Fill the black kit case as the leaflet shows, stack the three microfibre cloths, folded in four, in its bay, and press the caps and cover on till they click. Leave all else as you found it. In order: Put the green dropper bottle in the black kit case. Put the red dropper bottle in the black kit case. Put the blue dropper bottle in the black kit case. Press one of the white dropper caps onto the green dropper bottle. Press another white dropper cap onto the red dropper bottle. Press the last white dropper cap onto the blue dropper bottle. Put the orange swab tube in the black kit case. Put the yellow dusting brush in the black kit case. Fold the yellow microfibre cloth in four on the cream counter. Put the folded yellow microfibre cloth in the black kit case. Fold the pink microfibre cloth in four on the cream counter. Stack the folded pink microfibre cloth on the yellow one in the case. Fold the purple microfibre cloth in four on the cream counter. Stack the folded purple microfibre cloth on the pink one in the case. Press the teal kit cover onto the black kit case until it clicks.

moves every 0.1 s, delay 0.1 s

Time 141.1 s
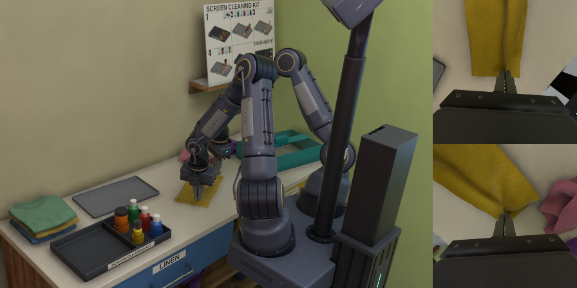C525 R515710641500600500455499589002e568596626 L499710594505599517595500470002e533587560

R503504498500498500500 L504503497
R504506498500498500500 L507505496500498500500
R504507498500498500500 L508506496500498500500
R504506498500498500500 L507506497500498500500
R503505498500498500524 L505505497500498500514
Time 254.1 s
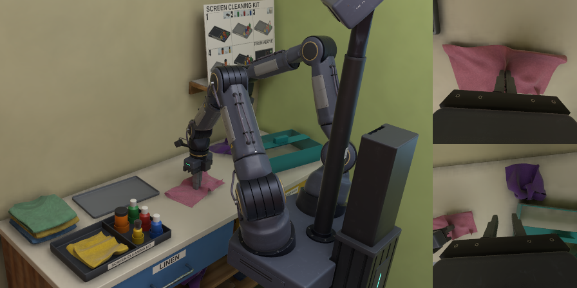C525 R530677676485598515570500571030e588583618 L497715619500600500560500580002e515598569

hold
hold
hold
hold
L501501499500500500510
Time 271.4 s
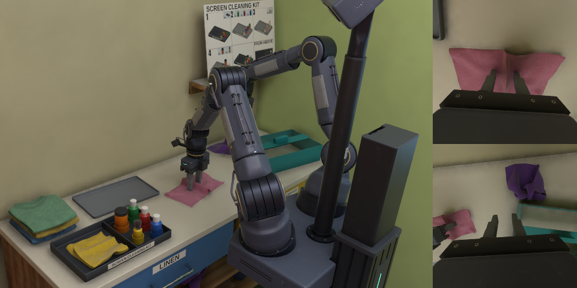C525 R530677676485598515570500571030e587583618 L494715620500600500559500580038e514599569

hold
L501504498500500499493
hold
L500504498500500500492
hold
L501504498500500500493
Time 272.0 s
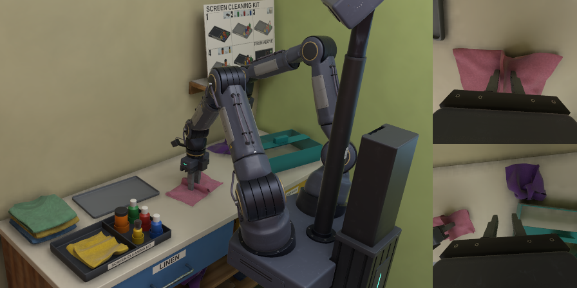C525 R530677676485598515570500571030e588583618 L494715620500600500559500580024e514599569

hold
hold
hold
L501503498499500500495
L501502498499500500491
L500501497500500500493
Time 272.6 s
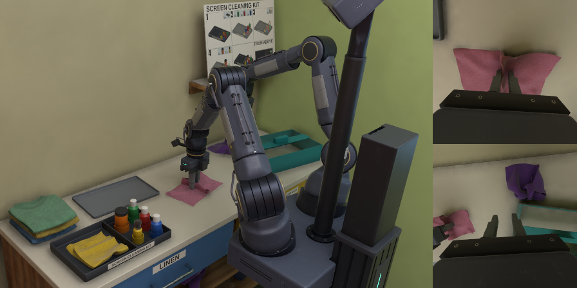C525 R530677676485598515570500571030e588583618 L494715620500600500559500580010e514599569

L501500497500500500495
L501500498
L501499499
hold
hold
L500499499
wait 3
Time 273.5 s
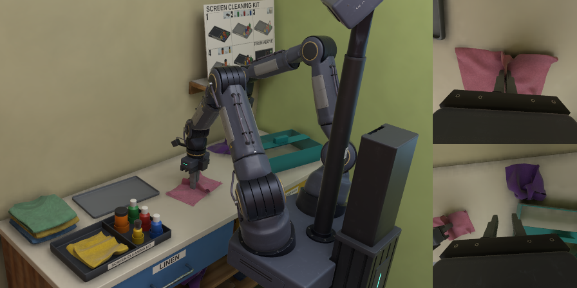C525 R530677676485598515570500571030e588582618 L495715619500600500559500580003e514599569

L500497499
L500495499
L501491499
L501489499
L500486499
L500484499
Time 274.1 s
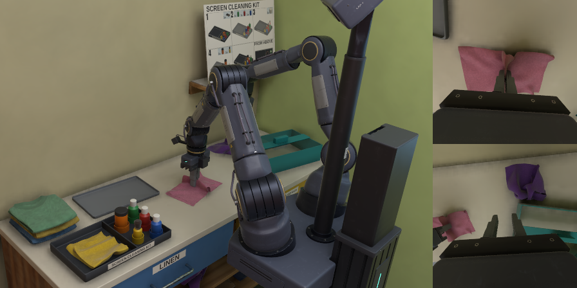C525 R530677676485598515570500571030e588582618 L495711619500600500559500580003e515596567

L500483499
L500486499
L500492499
hold
hold
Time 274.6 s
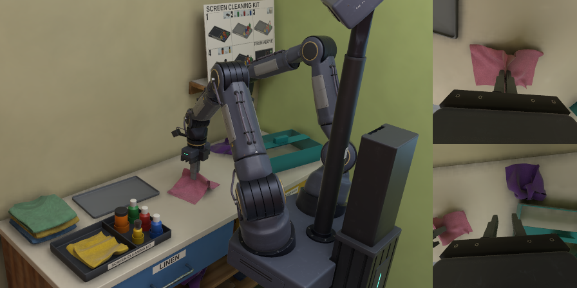C525 R530677676485598515570500571030e588583618 L495705619500600500559500580003e516594564

L500499499
L500495499
L500489499
L501479499
L500471499
L500466498500498500500
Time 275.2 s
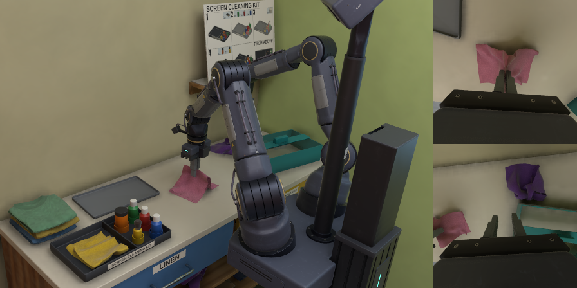C525 R530677676485598515570500571030e588582618 L495699619500600500559500580003e517591561

L500465497500496500500
L500466496500494500500
L500469494500493500500
L498471491500490500500e507490487
L496473488500487500500e507490486
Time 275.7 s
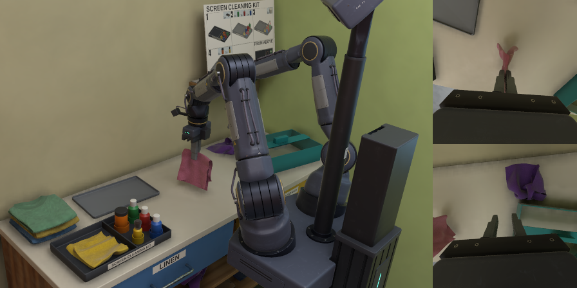C525 R530677676485598515570500571030e588582618 L494682618500600500552500586003e520585552

L495476486500486500500
L494478483500486499500
L492480482500487499500
L491483481500487500500
L489485479499486500500
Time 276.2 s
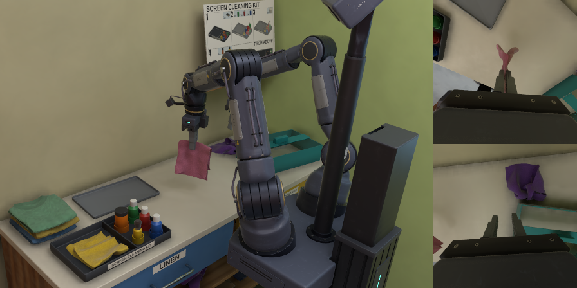C525 R530677676485598515570500571030e588582618 L491670610500600500529499596003e521580543

L489487478499487500500
L490491483500490500500
L494495489500494500500
L497498494
L499499497500499501500
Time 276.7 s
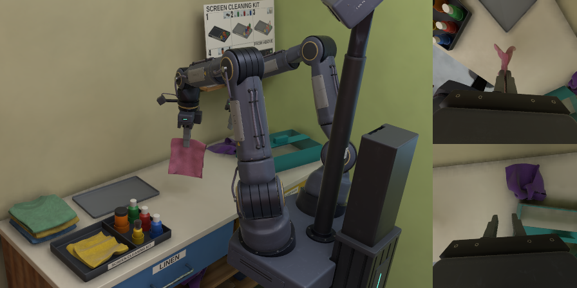C525 R530677676485598515570500571030e587582618 L486665602501600500512500599003e521578537

hold
hold
hold
hold
hold
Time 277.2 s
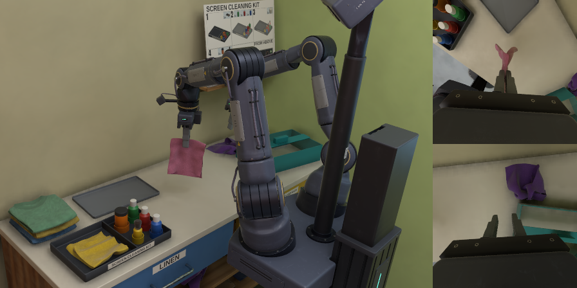C525 R530677676485598515570500571030e587582618 L486665601500600500511500599003e521578537

hold
hold
hold
hold
L498499496500499500500
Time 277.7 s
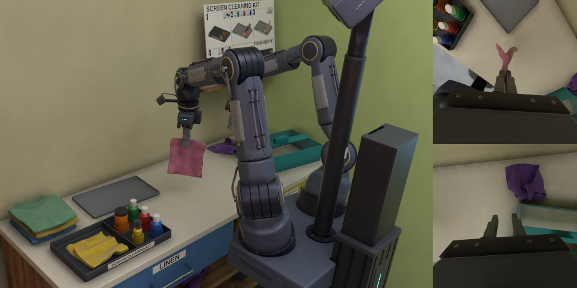C525 R530677676485598515570500571030e587582618 L486665602500600500511500599003e521578537

L493498491500497500500
L486497484500495500500
L480496479500492500500
L475495473500490500500
L471495469500489500500
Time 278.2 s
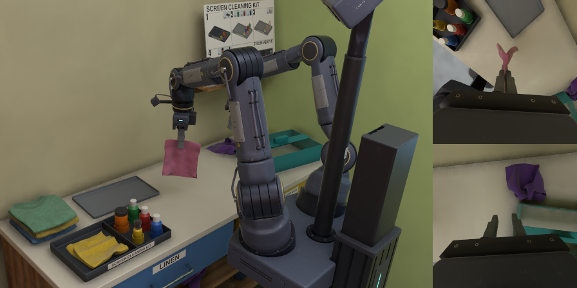C525 R530677676485598515570500571030e588582618 L479664595500600500502500600003e519577532

L471496469500489500500
L470497469500488500500
L469497469500488500500
L469497469500489500500
L470498470500489500500
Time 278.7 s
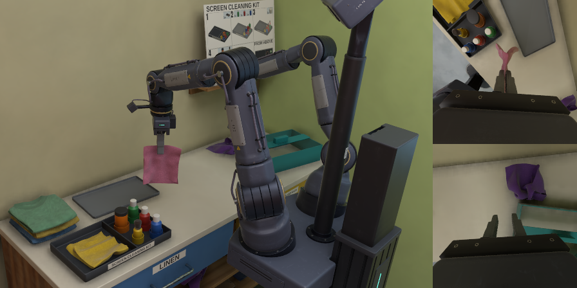C525 R530677676485598515570500571030e588582618 L463663578500600500481500598003e515577525

L470499470500488500500
L468500469500487501500
L469501469500487501500
L469502469500487500500e490505505
L469502470500487500500
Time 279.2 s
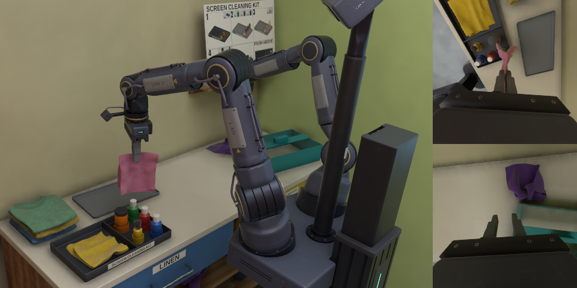C525 R530677676485598515570500571030e588582618 L447663562500600500459500591003e510578524

L469503471499488500500
L469503471499488501500
L469504471500488501500
L468506472500489500500
L467510471500490500500
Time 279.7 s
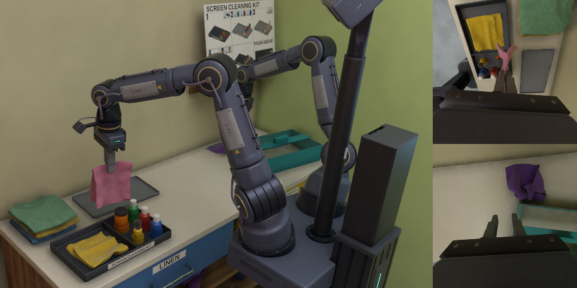C525 R530677676485598515570500571030e588583618 L430665546500600500440500580003e501583527

L467515472500491501500
L471520475500492501500
L478524481500493500500
L486527488500495500500
L493528493
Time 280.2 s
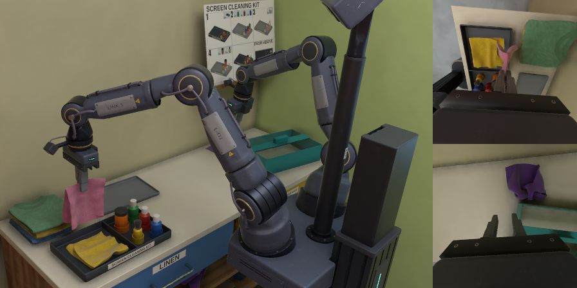C525 R529677676485598515570500571030e588583618 L415675534501600500429501570003e488591530

L497523497500499501500
L500514499
L501506500
hold
hold
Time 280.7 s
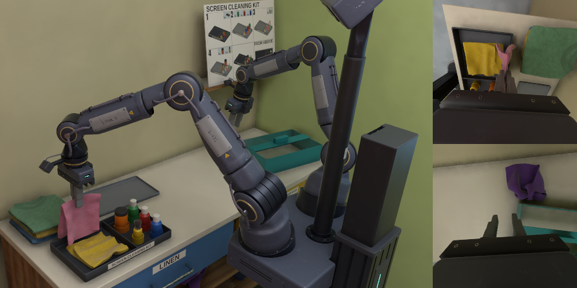C525 R530677676485598515570500571030e588583618 L414684533500600500428500569003e486594531

hold
hold
hold
L502499500
hold
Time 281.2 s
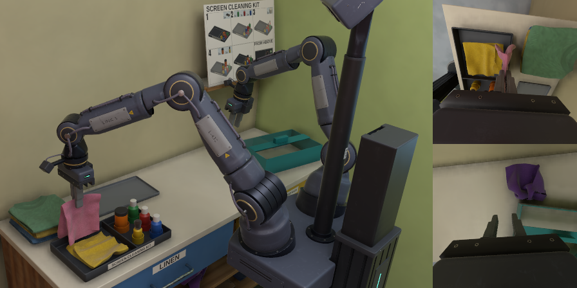C525 R530677676486598515570500571030e588583618 L414684533500600500428500569003e486594531

hold
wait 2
L501499501
L499499503
L496500506
L495502506
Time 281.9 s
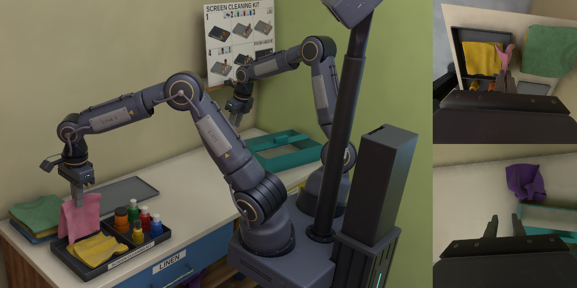C525 R530677676485598515570500571030e588583618 L413684534500600500428500569003e485594532

L496504506
L498505503
L501506500
L506505495502500502500
L510504490503500503500
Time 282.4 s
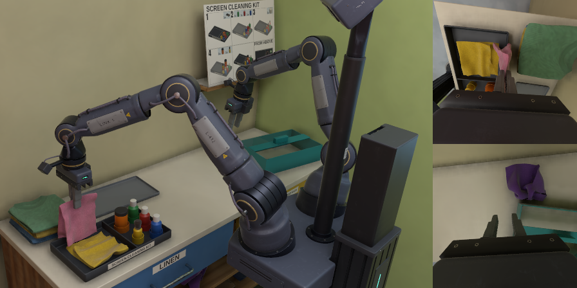C525 R529677676486598515570500571030e588583618 L412688535499600501428499569003e484595532

L514503486506500505500
L517503483508500508500
L518505482509500510500
L519507482509500510500
L519510482510500510500
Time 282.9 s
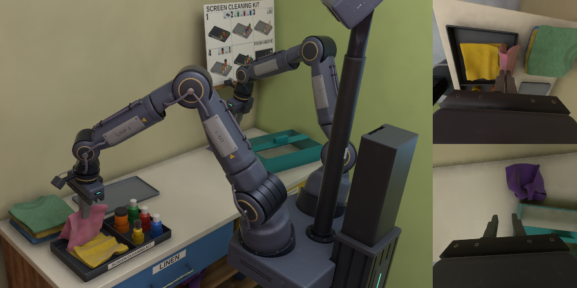C525 R530677676485598515570500571030e588583618 L421691527485598514429479568003e493586519

L518513482512500511500
L518515482512500512500
L516516484512500512500
L515517486511500511500
L513518487510500511500
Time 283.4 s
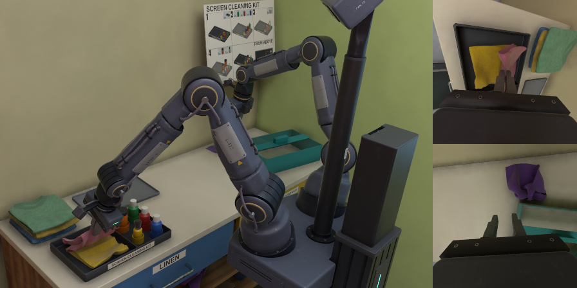C525 R530677676486598515570500571030e587583618 L429699519466588533436452560003e497585500

L511516489509500510500
L509515490508500509500
L506512493506501507500
L505510495505501505500
L503505497
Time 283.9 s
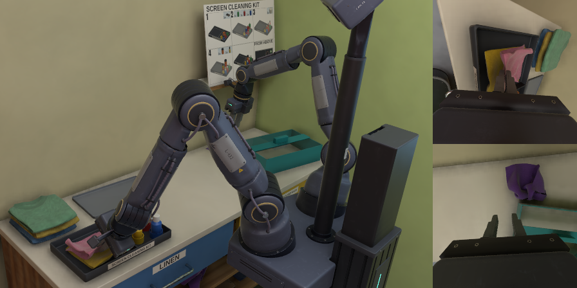C525 R529677676486598515570500571030e587583618 L433707514454577544444437554003e492590491

hold
hold
hold
L501499500500499500513
L502499499
L503499498
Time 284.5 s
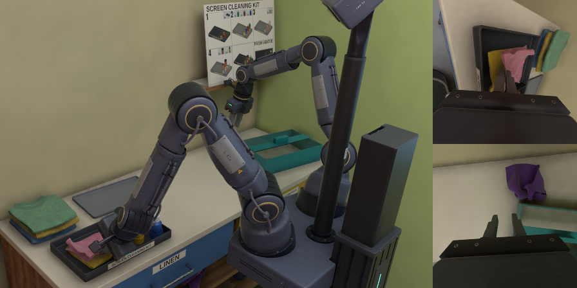C525 R529677676486598515570500571030e587583618 L434707514454577544444436553009e492590491

L505498496
L507497493
L509495491
L510493491
L511491491500501500508
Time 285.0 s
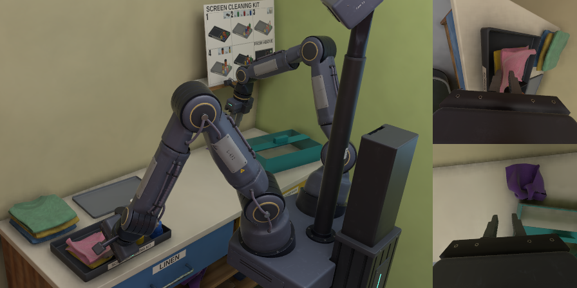C525 R529677676486598515570500571030e587583618 L437705511454577544444436553016e495588490

L510486492497503498500
L508480495494506495500
L504474501491508492500
L502471504490508490500
L501471507488508490500
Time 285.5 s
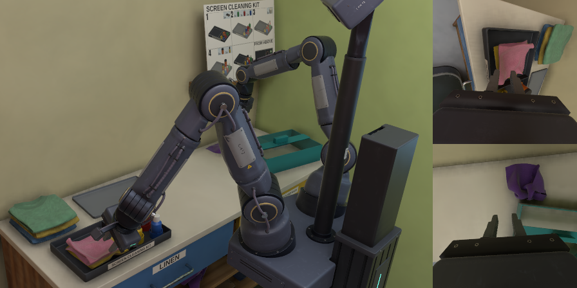C525 R530677676486598515570500571030e587583618 L440695510466585540444448565024e506582493

L500474509487509490500
L500480509488508492500
L501487507491506494500
L502493504495503497500
L501497501
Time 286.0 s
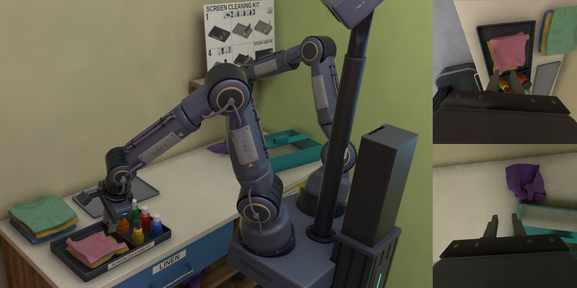C525 R529677676486598515570500571030e587583618 L440686514482594527448467579024e510580495

hold
hold
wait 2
L500498502499502500508
L498497505498504499500
L495495510497507499500
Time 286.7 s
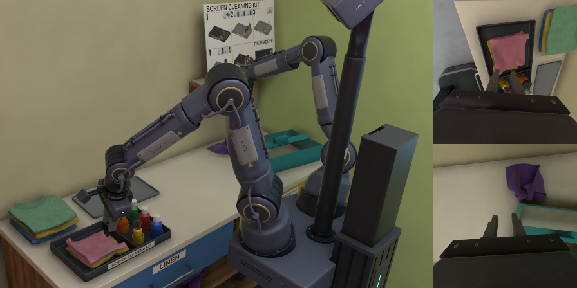C525 R530677676485598515570500571030e587583618 L439685514482595526449468580024e510580495

L493493514495511499500
L491491519494514499500
L491490521493515499500
L491489522493516499500e487503514
L492489521493516499500
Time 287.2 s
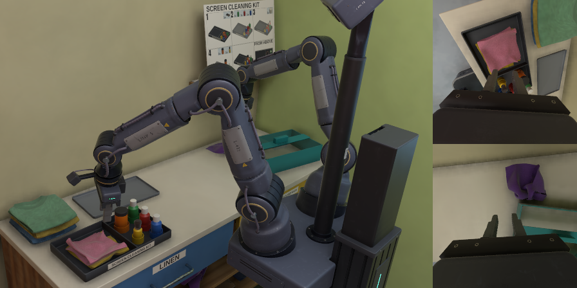C525 R529677676486598515570500571030e587583618 L434682523490597520468478592032e504581499

L493490521493516499500
L494491521493516499500
L495491520493517498500
L496491519493517498500
L498491518493516499500
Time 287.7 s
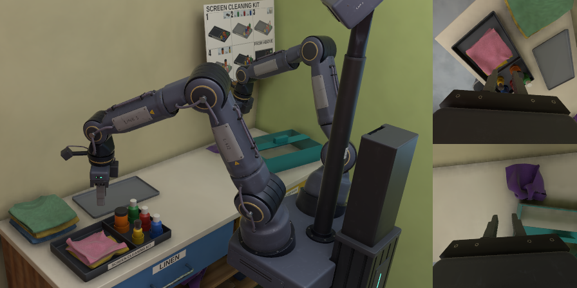C525 R530677676485598515570500571030e588583618 L430677534498600509496491600032e498583506

L499491516493516499500
L501492515496516501500
L502493514500517503500
L503493513503516504500
L504493514505516504500
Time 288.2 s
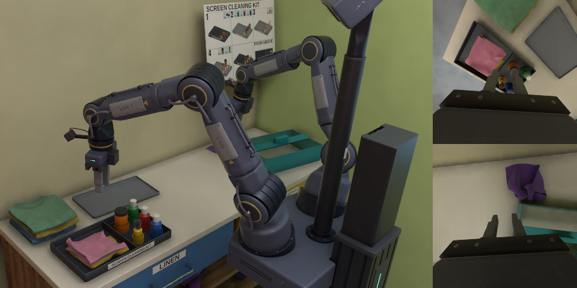C525 R530677676486598515570500571030e588582618 L430673542497600503526498597032e497583509

L505493515506516504500
L505493515506516504500
L506494515505516504500
L507494516505517505500
L508494516506517505500
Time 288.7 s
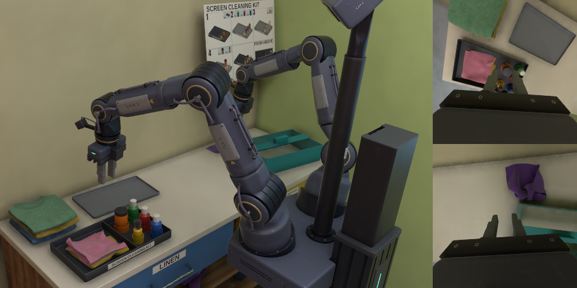C525 R530677676486598515570500571030e588583618 L432670550492599514553492584032e500582506

L509494517506517505500
L509495516505516504500
L510494516505516504500
L510494516506516504500
L511494516506516504500
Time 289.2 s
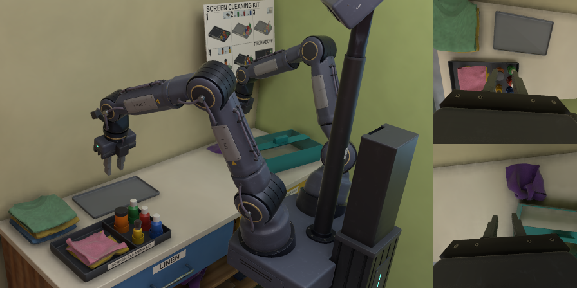C525 R530677676486598515570500571030e587583618 L436667559490596526577491563032e503581503

L511495515505516505500
L512495516505517505500
L512494515506516504500
L513494514506516504500
L513494514505517504500
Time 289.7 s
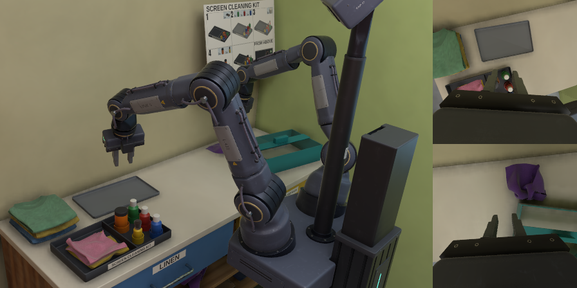C525 R530677676486598515570500571030e587583618 L441665568492592538593492537032e504581501

R501499500500500500503 L513494514505517505500
R501500501500499501500 L514494514506516505500
R501502504501498501500 L515494512506516504500
R500503507502495502500 L515493511507515502500
R498505511502493503500 L515493512508515501500
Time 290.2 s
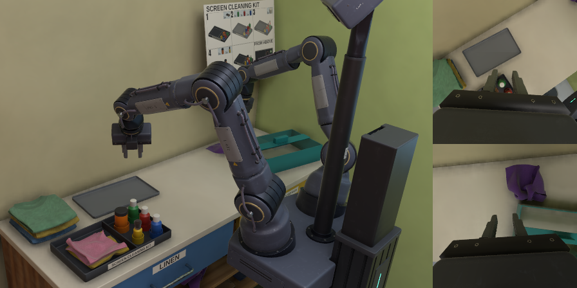C525 R530677677484598515569500573033e588583619 L448662575498587548600498507032e505580500

R498507515503492504500 L515493512510513499500
R498509516503491505500 L516494511512512496500
R496511517504489505500 L516493511513512495500
R495511517504489505500 L516493511513512495500
R495512516503490505500 L517492511514512496500
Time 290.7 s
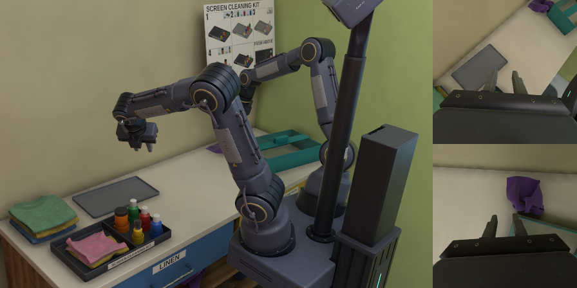C525 R527682685474595517555500583033e589587627 L456659581514576564599495484032e503582499

R495512516503490505500 L517492511514511495500
R494513515503490505500 L518492511513511495500
R493513515502490505500 L518492511513512496500
R492515515502489505500 L518492511513512496500
R491516515502489504500 L518492510513511495500
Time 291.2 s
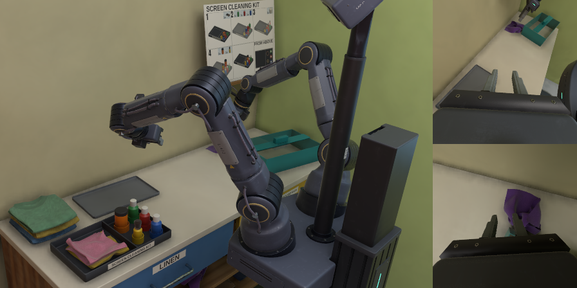C525 R524689694463592515539501592033e590594637 L464655588534557575592495462032e497585500

R491517516502490504500 L519492510513511495500
R491517515502490505500 L519492510513512495500
R492516514501490504500 L518492509512511496500
R492514511501492503500 L516493507510509497500
R494510507501494503500 L512495504507506498500
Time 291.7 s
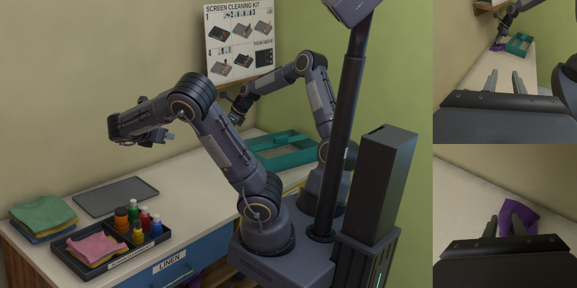C525 R518698702455589509521500598033e590605648 L473651593553536577582498443032e490589501

R497506504501496502500 L508497502504504498500
L504498500502502499500
hold
hold
hold
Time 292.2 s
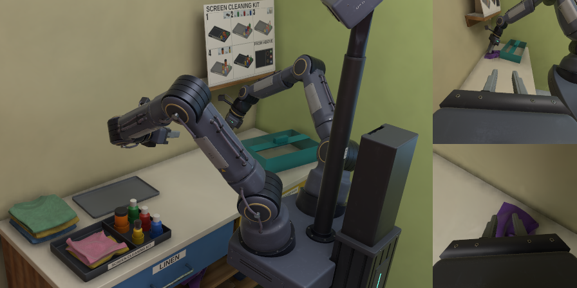C525 R517701703452588508516500599033e590607650 L476650594558531575579500439032e488590502

hold
hold
L501500499
hold
L500500499
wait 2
R496506503500499500500
R492512505500497500500
R490518505500496500500
R490518503500497500500
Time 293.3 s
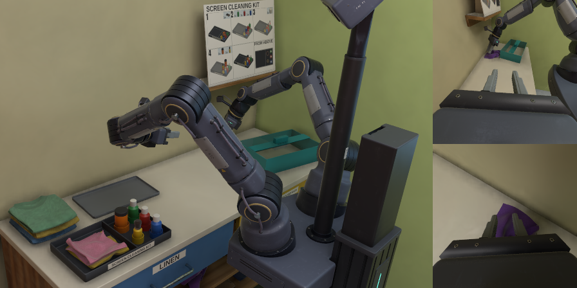C525 R514704705452588507514500599033e587612653 L476650594558531576579500439032e488590502

R490518501
R490515500
R493513500
R496510500
R499507500
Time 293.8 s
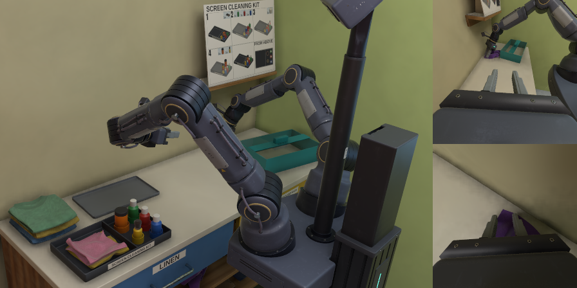C525 R510713705452588506512500599033e583618655 L476650594558531576579500439032e488590502

R500504500
R501503499500499500497
R501503499 L501500500
R501503499500500500500
R501503499500500500496
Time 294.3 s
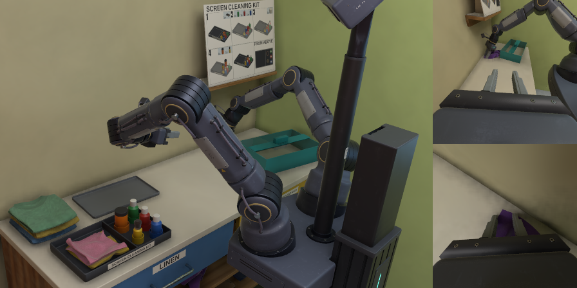C525 R509714706452588506511500599030e583619656 L476650594558531576579500439032e488590502

hold
R501503499500500500497
R501503499500500500493
hold
R501503499499500499494
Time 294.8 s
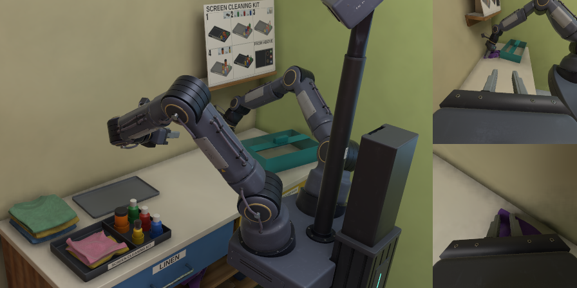C525 R509714706451587506511499599020e584619656 L476650594558531576579500439032e488590502

hold
R501503498500500500500
hold
R501503498500500500493
R501502498500500499493
